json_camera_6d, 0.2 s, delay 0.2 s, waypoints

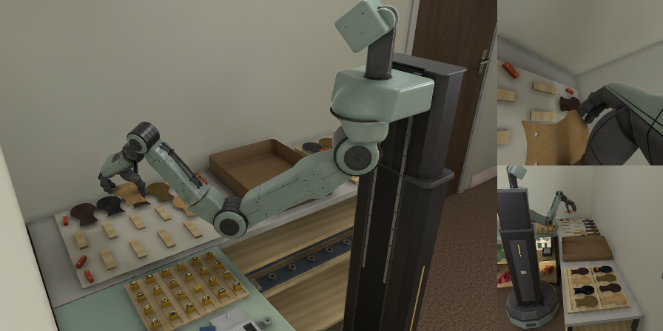R -390 72 1373, 10 61 78, -98 -6 17, 86, tips 19 3 148, 31 108 150, 8 108 150, -13 48 78. Base. Camera 879, -2 -89 -45
{"arm": {"position": [-0.390, 0.072, 1.373], "rotation": [-0.148, 0.788, -0.597, -0.984, -0.057, 0.168], "gripper": 0.086, "thumb": [0.019, 0.003, 0.148], "index": [0.031, 0.108, 0.150], "middle": [0.008, 0.108, 0.150], "ring": [-0.013, 0.048, 0.078]}, "base": [0.000, 0.000, 0.000]}

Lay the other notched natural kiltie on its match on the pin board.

{"arm": {"position": [-0.389, 0.072, 1.373], "rotation": [-0.148, 0.787, -0.599, -0.984, -0.057, 0.167], "gripper": 0.082, "thumb": [0.019, 0.005, 0.149], "index": [0.030, 0.105, 0.151], "middle": [0.008, 0.108, 0.150], "ring": [-0.013, 0.048, 0.078]}, "base": [-0.031, 0.000, -0.002]}
